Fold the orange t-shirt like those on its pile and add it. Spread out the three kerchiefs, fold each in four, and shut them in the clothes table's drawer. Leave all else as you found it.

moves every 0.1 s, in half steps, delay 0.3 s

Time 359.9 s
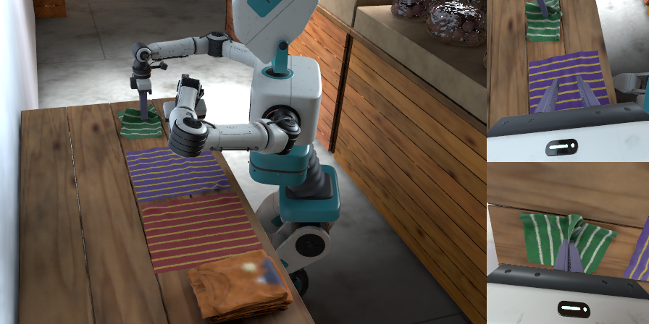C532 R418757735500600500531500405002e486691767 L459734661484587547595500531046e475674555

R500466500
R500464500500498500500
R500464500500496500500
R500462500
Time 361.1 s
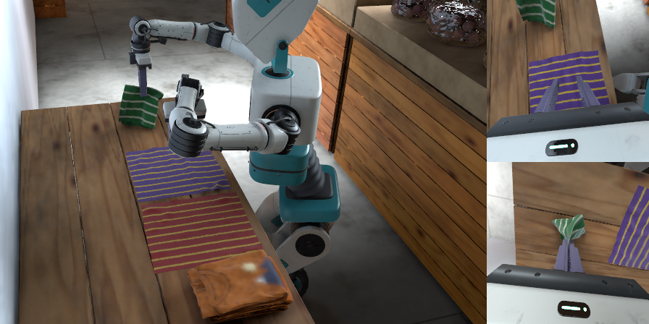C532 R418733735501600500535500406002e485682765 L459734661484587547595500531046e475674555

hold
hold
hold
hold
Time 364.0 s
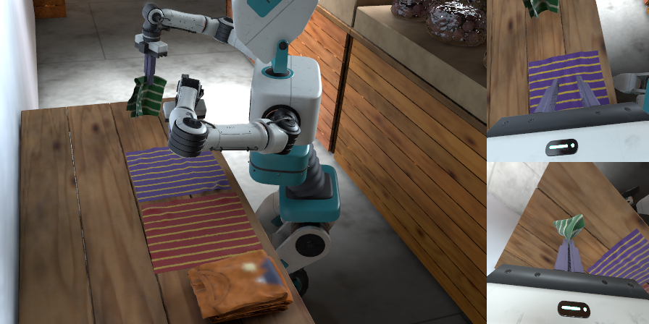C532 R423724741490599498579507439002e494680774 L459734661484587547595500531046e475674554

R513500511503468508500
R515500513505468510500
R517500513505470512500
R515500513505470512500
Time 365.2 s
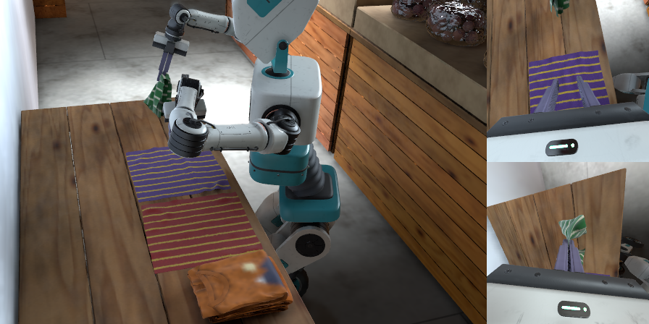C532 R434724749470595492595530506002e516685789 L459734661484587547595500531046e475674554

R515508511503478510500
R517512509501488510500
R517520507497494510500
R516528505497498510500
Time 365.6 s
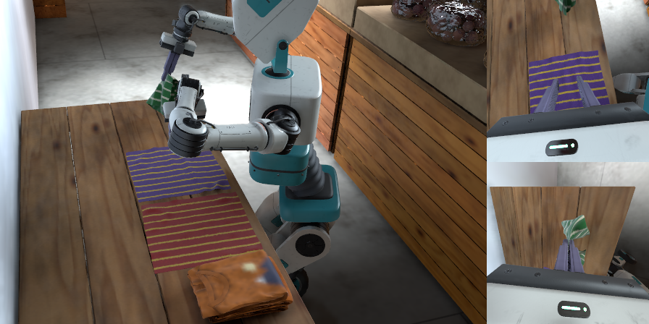C532 R437725752465593489590536526002e522687791 L459734661484587547595500531046e475674554

R518532505497500510500
R520530504497500510500
R525528506497500510500
R527528508497500510500
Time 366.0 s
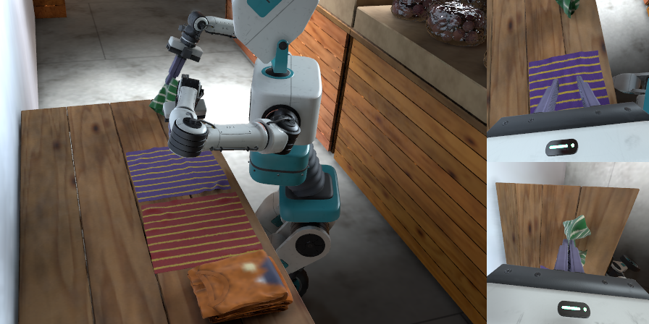C532 R441731753458590486585545528002e535690794 L459734661484587547595500531046e475674554

R527530510497500508500
R529530510497500508500
R531530510497500508500
R531530510497500508500
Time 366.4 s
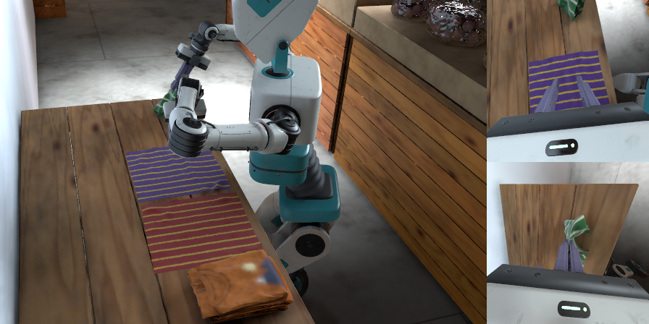C532 R446738755451586484581551527002e548692795 L459734661484587547595500531046e475674554

R531532510497498510500
R533534511497498510500
R535532511497500510500e563504485
R533530511497500508500
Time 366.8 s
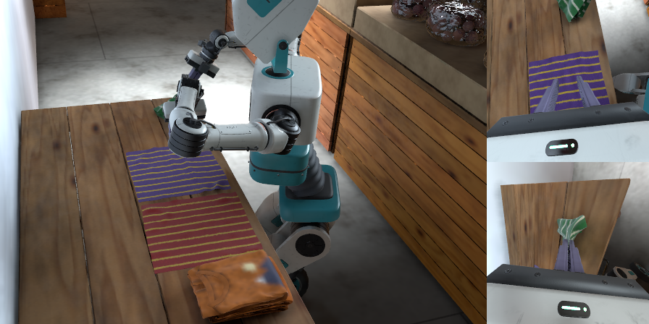C532 R453744757445582482577558526002e561691793 L459734661484587547595500531046e475674554

R531530510497500508500
R531530510497500508500
R531526510497500508500
R529522510497500508500
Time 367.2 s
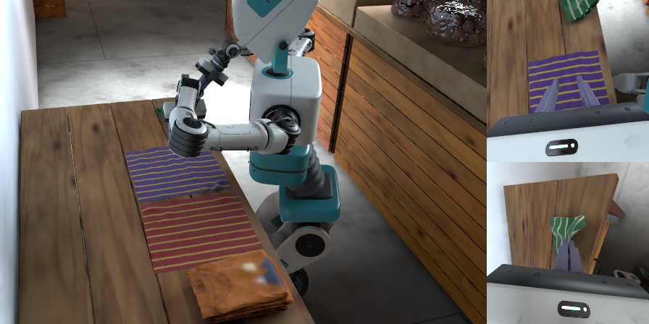C532 R460751760439577480573564525002e574691790 L459734661484587547595500531046e475674554

R527522510496500506500
R527520510498500506500
R525518510498500506500
R523516506498500504500
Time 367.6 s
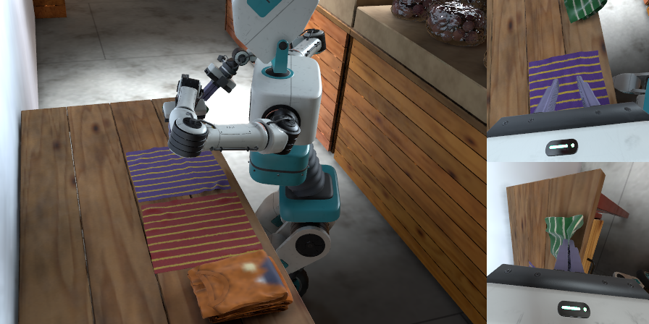C532 R467757762435572478569569523002e583691785 L459734661484587547595500531046e475674554

R512510505498500502500
R504504502
hold
hold
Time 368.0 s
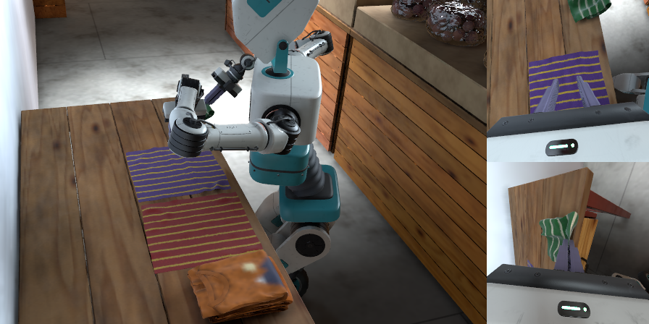C532 R471760763432570477566572522002e589690782 L459734661484587547595500531046e475674554

R512494503503500492500
R523488506507500481500
R527488508508502475500
R527490508508502475500
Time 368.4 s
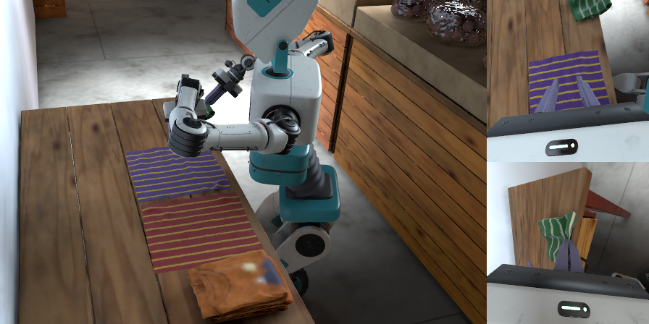C532 R472759764434572478568570523002e589690782 L459734661484587547595500531046e475674555

R527490508508500477500e491496507
R527492508506500479500e488500505
R525494508506500479500
R525496508506500477500
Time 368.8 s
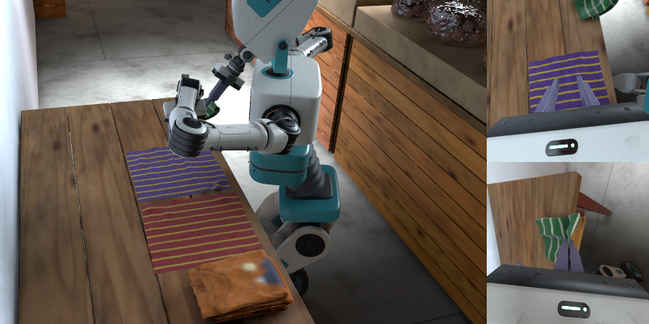C532 R478757765448584483579555526002e587687783 L459734661484587547595500531046e475673555

R525492508506500477500
R523496508506500479500
R514498505505500488500
hold
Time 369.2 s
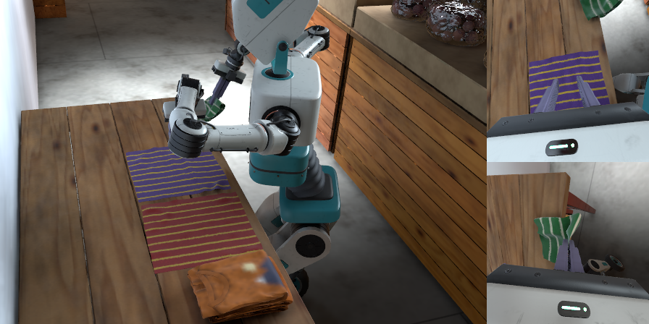C532 R484755767462592488587540528002e584686785 L459734661484587547595501531046e475674555

hold
hold
hold
hold
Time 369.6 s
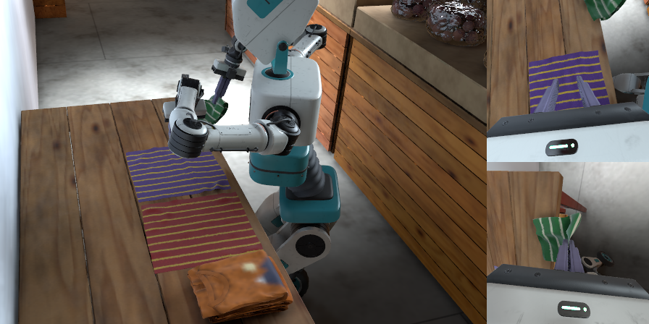C532 R485755768467594490589535529002e582686786 L459734661484587547595500531046e475674555

R514492503503498486500
R529484508508498473500
R529484508509500467500
R523488506509500467500
R514494503508500473500
R504498502508500477500
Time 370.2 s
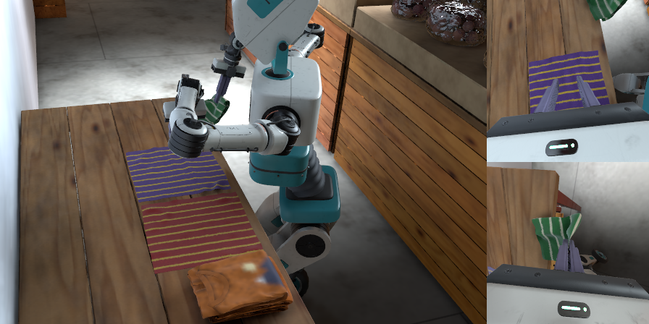C532 R489753769479598493593522531002e576685789 L459734661484587547595500531046e475674555

R498500500506500479500
R492500499507500481500
R490500497507500481500
R488500495507500481500
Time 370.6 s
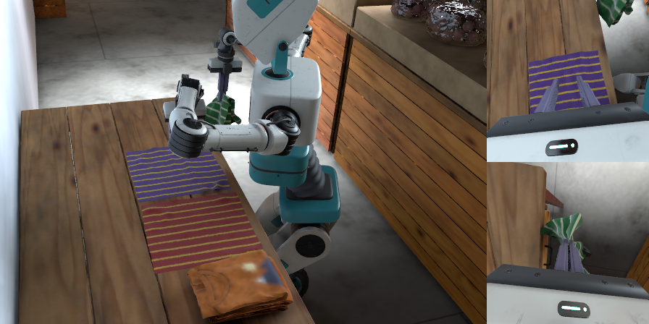C532 R492752770497600499595503531002e566687792 L459734661484587547595500531046e475674555

R484502495507500483500
R481502493505498486500
R475502490505500486500e434516501
R469504490505500486500e427514496
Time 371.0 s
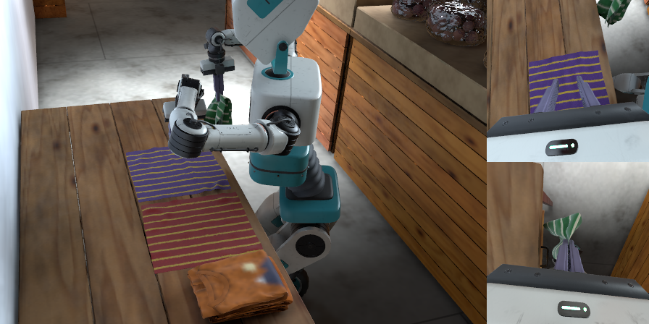C532 R489752769513599504594487531002e548692795 L459734661484587547595500531046e475674555

R463506489505500486500e423518490
R461508487505500486500e423518486
R463506487505500488500
R465506489505498488500e434502481
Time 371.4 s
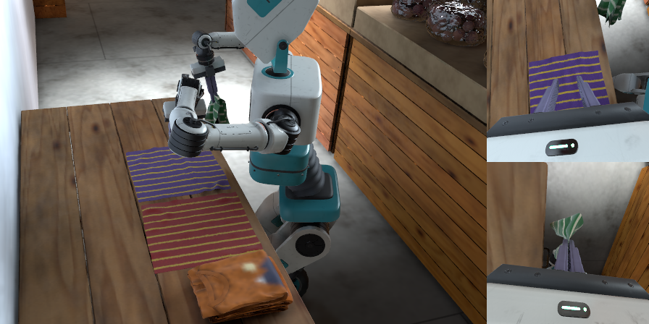C532 R483752767524597507592475531002e532696794 L459734661484587547595500531046e475674555

R465508489505498488500e442490482
R465506489505500490500e444484480
R465506491505500492500e448490478
R465506491503500490500e448486476
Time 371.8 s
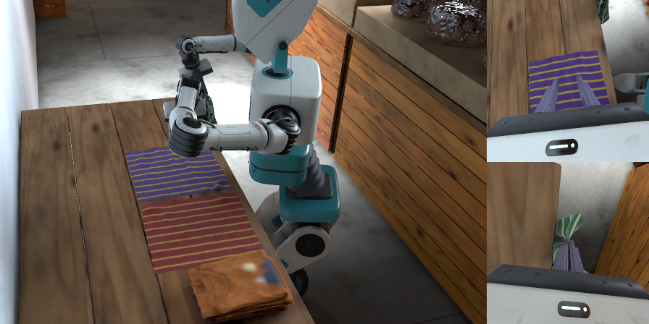C532 R476754764533594510589465530002e521698791 L459734661484587547595501531046e475674555

R467508489503500490500e448490472
R467508489503500490500e450488472
R467508489503500490500e451488470
R467506491503500492500e453494468
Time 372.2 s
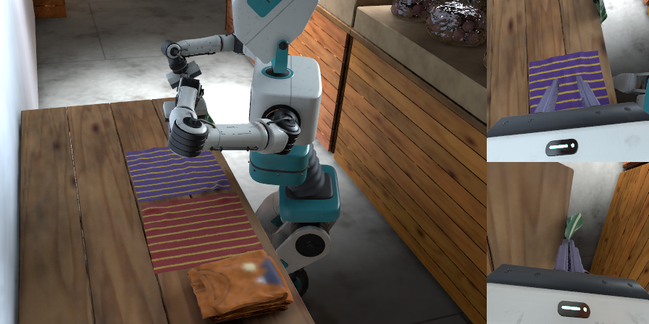C532 R469755762541590513586457529002e509695786 L459734661484587547595501531046e475674555

R469506490503500492500e457494469
R469506490504498494500e459494467
R469506490504498494500e461492465 Le500502500
R471506490504500494500e463490463
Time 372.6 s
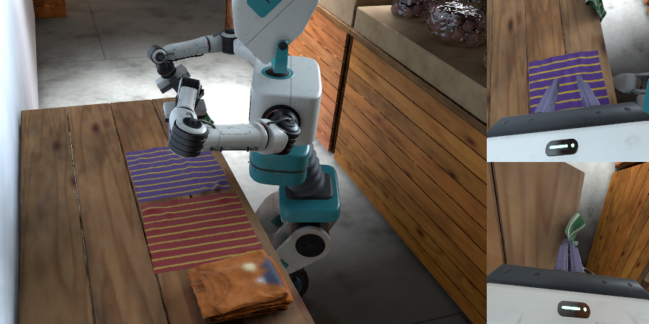C532 R461757759549586516581448527002e495692777 L459734661484587547595501531046e475673555

R471504490504500494500e463494461
R471504490502500494500e463498459
R473504490501500492500e464496455
R475504492504500494500e468494456
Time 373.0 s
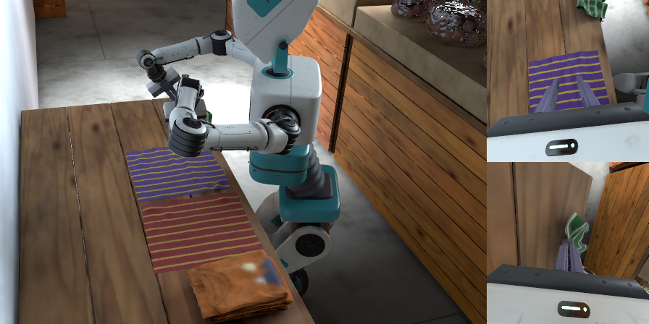C532 R455758757553583518579444526002e489691770 L459734661484587547595500531046e475674555

R484502495
hold
hold
hold
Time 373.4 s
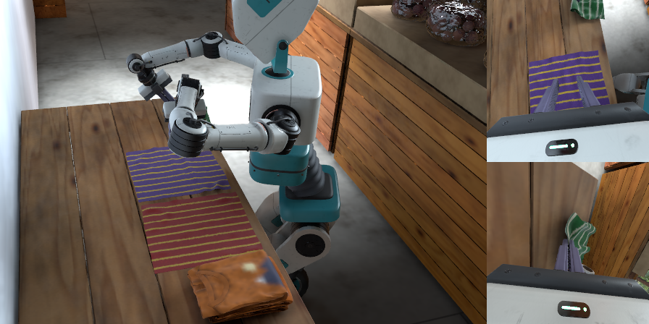C532 R448759755558579519575439525002e481690760 L459734661484587547595500531046e475674555

R500500500500500498500
R500500500500500498510
hold
R498498498498500500521
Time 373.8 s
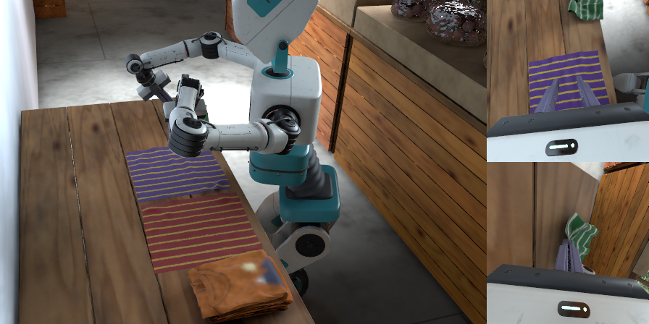C532 R448759755558579520575439525002e481690760 L459734661484587547595500531046e475674555

R494496498e497486492
R492496499
R494494498
R494496498e497492492
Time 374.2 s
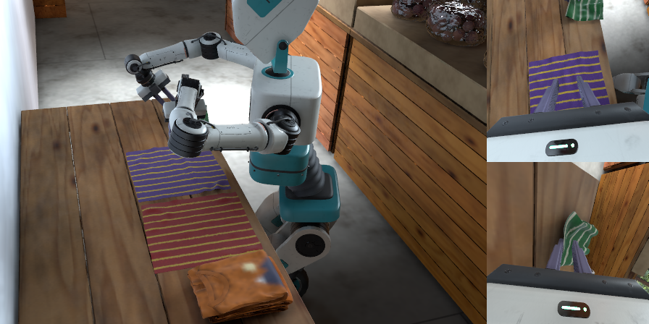C532 R448759755558579519575439525023e480690759 L459734661484587547595500531046e475674555

Re497488492
R498498498
hold
hold
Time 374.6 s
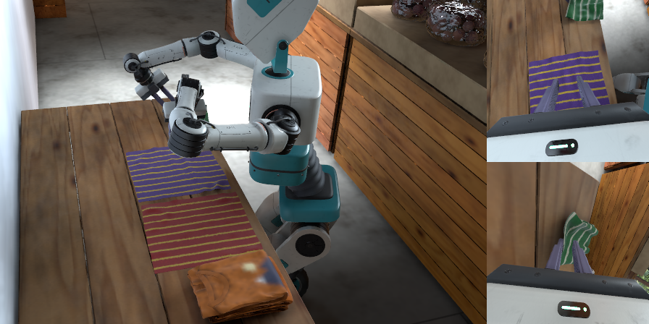C532 R447758755558579519575439525023e479688757 L459734661484587547595500531046e475674555

R484496497499500508500
R467492493495500514500
R467486491495500516500
R473482490495500516503
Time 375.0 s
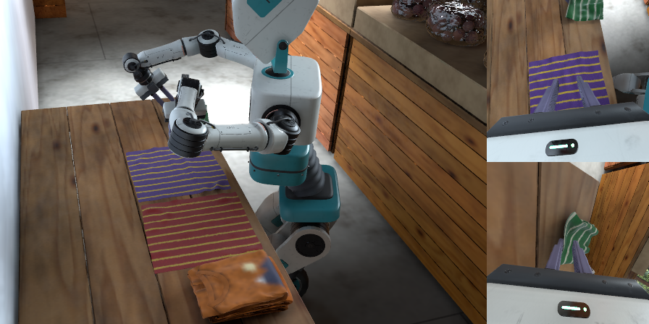C532 R446758754558579519575439525023e479687756 L459734661484587547595500531046e475674555

R481478493495500518500
R488474495494500521505
R494468494492500525500
R495462492490502529500
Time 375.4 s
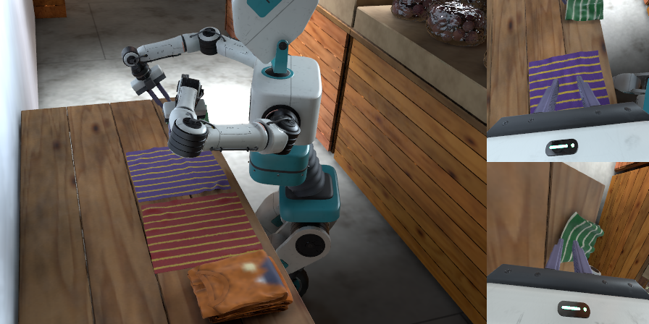C532 R440755753549586516581449527023e479684757 L459734661484587547595500531046e475674555

R499456488490502529500
R501452486490500527500
R501468492493500517500
hold
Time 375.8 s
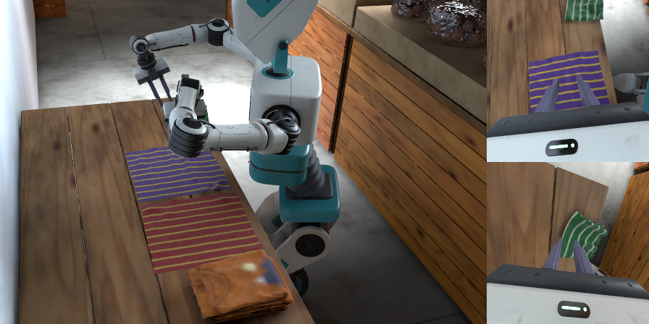C532 R438747751529595510590469529028e491677770 L459734661484587547595500531046e475674554

hold
hold
hold
B497500504
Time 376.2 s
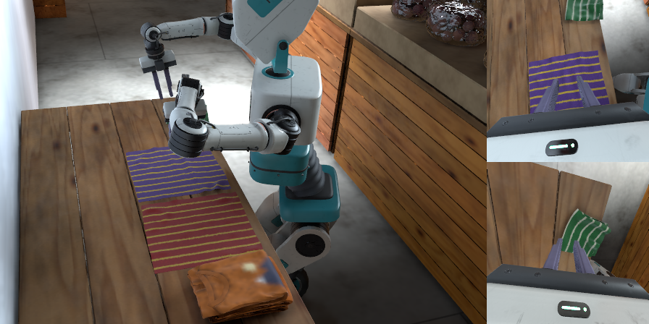C532 R438741749519598506593480531028e495675774 L459734661484587547595500531046e475674554

B487500514
B473499529
R504496496 B459498543
L504498498 B449498555
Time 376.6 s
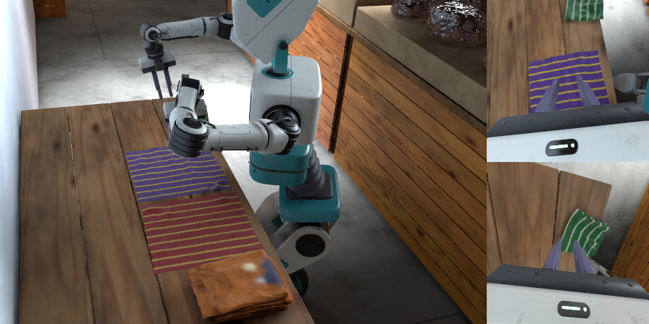C532 R438742748520598506593480531028e495675772 L460734661484587547595500532046e478674553

R500498498 L502498498 B443497562
B440497565
B441497564
B446497559
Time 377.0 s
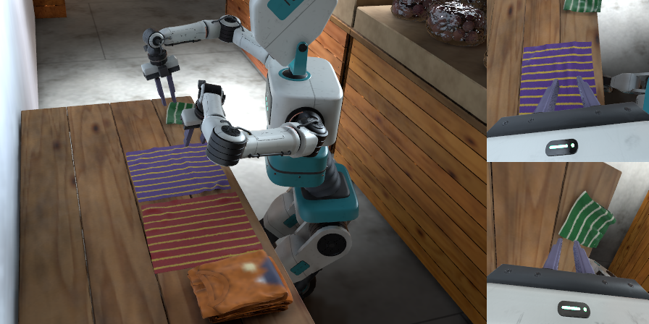C532 R444742734519598508588479542028e497675765 L475734649478587545590500543046e504674545

B455497550
B466498538
R498504502 B479499523
B492500509
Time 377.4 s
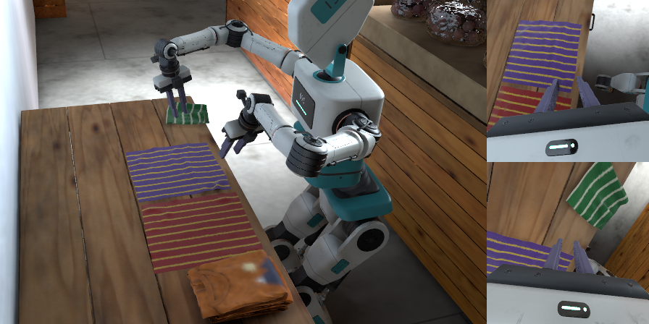C532 R458741709516598513578479560028e504675750 L507734633469586539579500561046e562674538

R498502502 L496502502
R498502502
hold
hold
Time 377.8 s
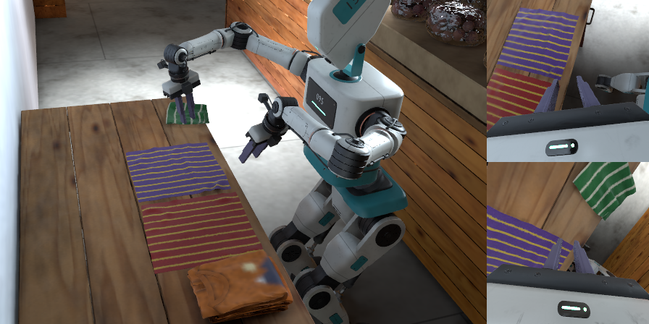C532 R463741704515598513574480564028e506675748 L516734631467587537575501566046e572674538

hold
R498500498498502500505 L494502498500502500500
R485502485492510505500 L461510493498510498500
R472506472487518509509 L425520488494518496500
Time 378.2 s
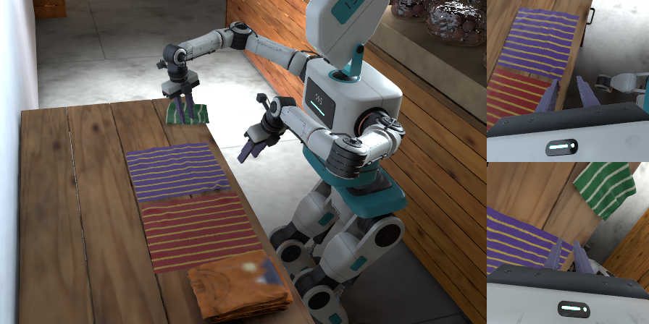C532 R463742704516598513574480564028e506675748 L516734631467587537575500566046e571674538

R465510467483522509500 L411528485492522495500
R467512468483524509512 L415528487492522495500
R472514470483524509500 L421528488494522494500
R474514472483522509500 L425528488494520496500
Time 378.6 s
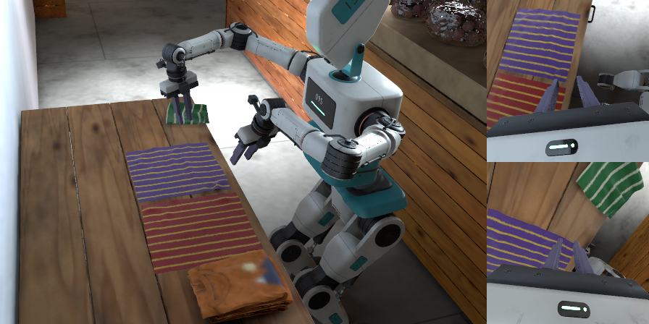C532 R459742700512599505580487558037e505677748 L505737629472588538581501558046e565678542

R476518474486518505500 L427530490494518498500
R480520476490514501503 L431532491496514500500
R484526477490512499500 L433534493496512500500
R484528479490512499500 L437534493496512500500
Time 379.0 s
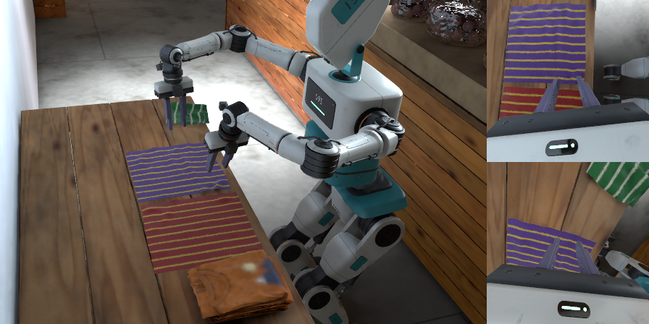C532 R453745694506599491590499544042e505679749 L488743626483591537590499544046e554683552

R486532481492512497500 L441536495496512502500
R489532483492512497500 L448534496496510502500
R495520488 L468522499
R500506498498502500500
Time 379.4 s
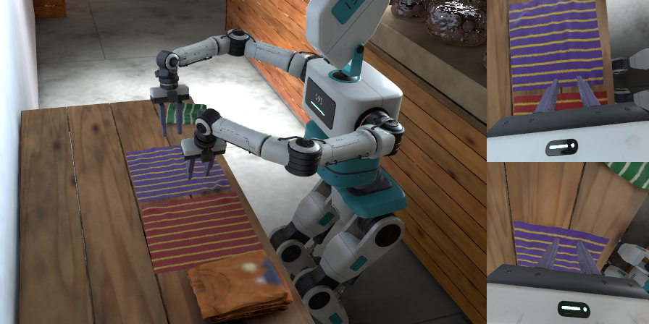C532 R449751689506598483593500536045e503683746 L474750625488592536594499535046e546689562

hold
R500500500
hold
L500500500500500500500
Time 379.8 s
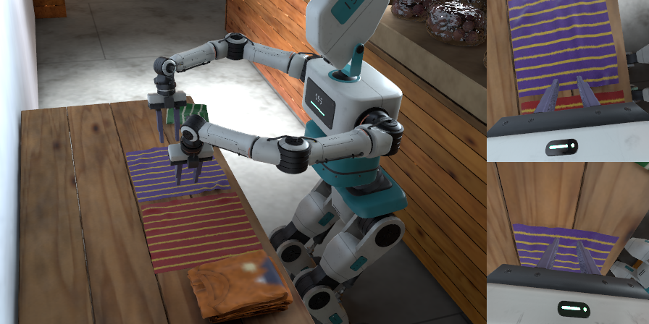C532 R448755687507598480595500531045e503685746 L468755624489593536595499531046e543691567

hold
R498500500 L500500500
hold
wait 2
R500510498 L498510500
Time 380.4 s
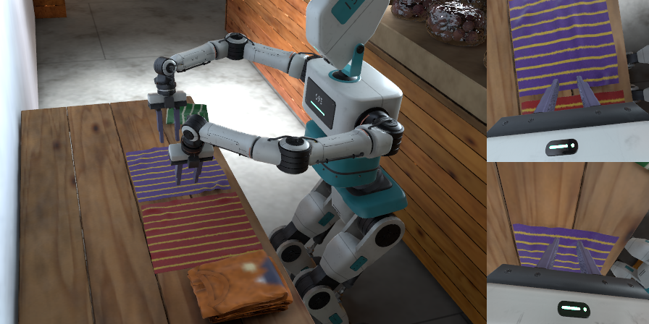C532 R448755687506598480595500531045e503685746 L468754624488593536595500531046e543690566

R498520498 L498520500
R496524498 L498524500
R498524500 L498524498
R498524500 L498524500
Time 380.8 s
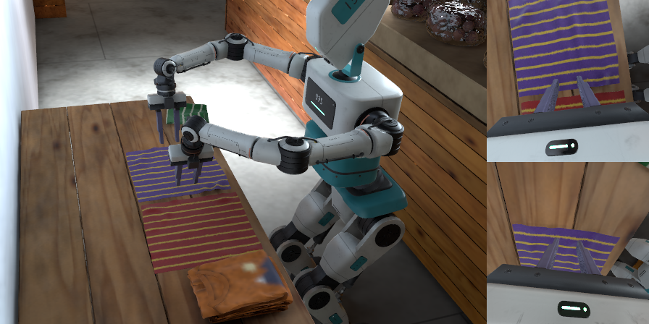C532 R448757686507598480595500531045e503686745 L468757624488593536595500531046e543692567

R498522498 L498522500
R498514498 L498514500
hold
hold
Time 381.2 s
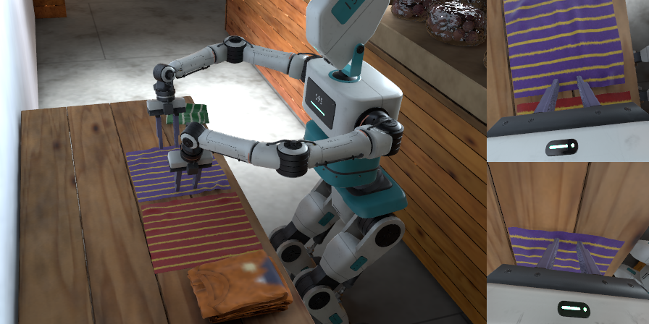C532 R447762686507598480595500531045e502688745 L467761624488593536595500531046e543694567

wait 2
R500504500 L500502500
R500506500 L500504500
R500506502 L500506500
R500508502 L500506502
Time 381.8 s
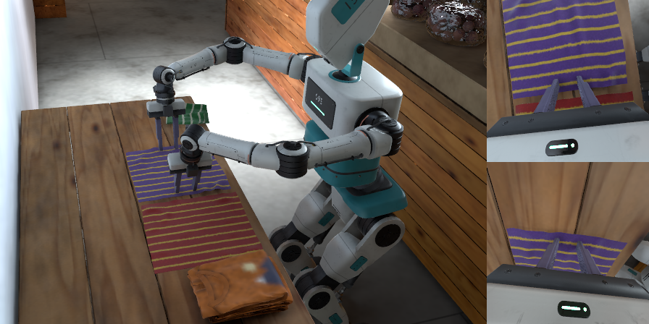C532 R447763686506598480595500531045e502688744 L467762624488593536595500531046e543695567

hold
R500508502500500500492 L500508500500500500490
L500508500500500500490
L500508502500500500490
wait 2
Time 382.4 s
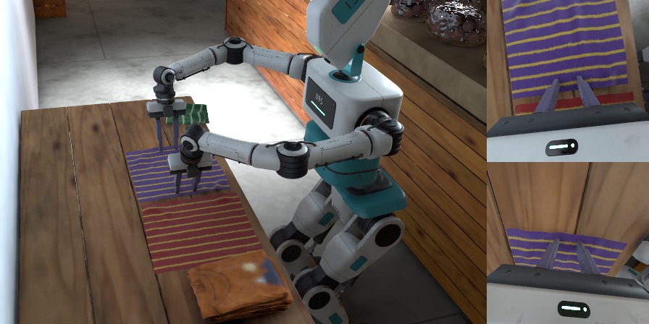C532 R447763686506598480595501531045e502688745 L467763624488593536595500531046e543695567

hold
R500510502
hold
hold
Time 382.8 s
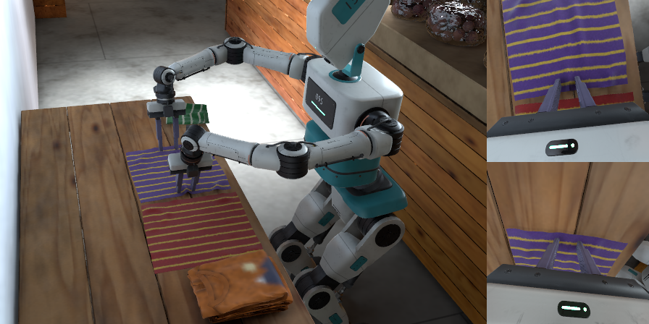C532 R447763686506598480595500531043e502689745 L467763624488593536595500531036e543695567

R500508500 L498508500500500498503
R500508500500500500493 L498508500500500498494
L500508500
hold
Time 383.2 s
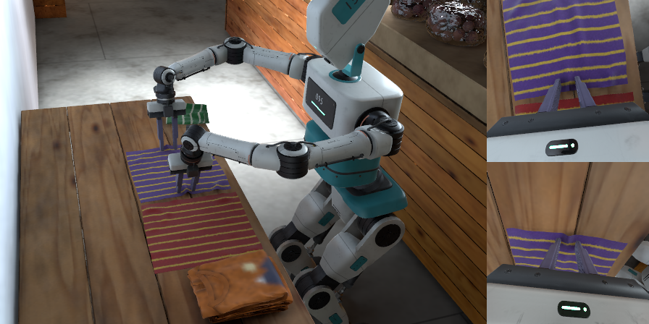C532 R447763686506598480595500531037e502689745 L467763624488593536595500531039e543695568

hold
hold
hold
R498508500500500500491 L500510500500500500491
